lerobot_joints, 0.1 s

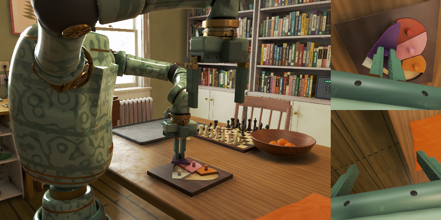R joints 150 66 -122 107 153 -121 139, 444 -367 329, 0 -1 -100, 87 50 -1, 110. L joints 92 16 -102 110 106 -96 51, 391 17 66, -1 0 -100, 96 27 -1, 10. Torso joints 257. Base. Camera 337 -933 420, 0 98 -20, 100 0 1
{"right_j1.pos": 149.5, "right_j2.pos": 65.7, "right_j3.pos": -121.6, "right_j4.pos": 106.9, "right_j5.pos": 152.8, "right_j6.pos": -121.2, "right_j7.pos": 138.8, "right_grip.pos": 100, "left_j1.pos": 92.1, "left_j2.pos": 16.1, "left_j3.pos": -101.5, "left_j4.pos": 109.9, "left_j5.pos": 106.3, "left_j6.pos": -95.8, "left_j7.pos": 50.6, "left_grip.pos": 9, "t1.pos": 257.4, "forward.pos": 0.0, "left.pos": 0.0, "turn_left.pos": 0.0}

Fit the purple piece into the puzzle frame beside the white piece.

{"right_j1.pos": 149.5, "right_j2.pos": 65.7, "right_j3.pos": -121.6, "right_j4.pos": 106.9, "right_j5.pos": 152.8, "right_j6.pos": -121.2, "right_j7.pos": 138.8, "right_grip.pos": 100, "left_j1.pos": 91.8, "left_j2.pos": 15.9, "left_j3.pos": -102.1, "left_j4.pos": 109.7, "left_j5.pos": 105.1, "left_j6.pos": -95.2, "left_j7.pos": 53.2, "left_grip.pos": 0, "t1.pos": 257.3, "forward.pos": 0.0, "left.pos": 0.0, "turn_left.pos": 0.0}
